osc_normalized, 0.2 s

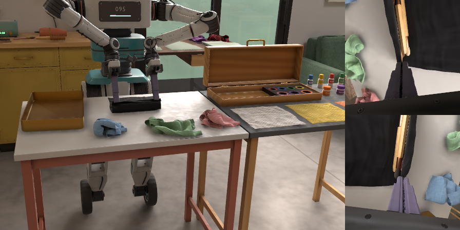R 410 -63 52, 50 1 -87, 87 -1 49, 2. L 407 122 53, 50 0 -87, -87 1 -50, 2. Base. Camera 2111 -300 618, -90 27 -35, 27 96 3

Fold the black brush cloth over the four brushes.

[-0.004, 0.000, 0.001, -0.005, -0.005, 0.001, 0.98, 0.000, 0.000, 0.000, 0.001, -0.004, 0.000, 0.97, 0.000, 0.000, 0.000]
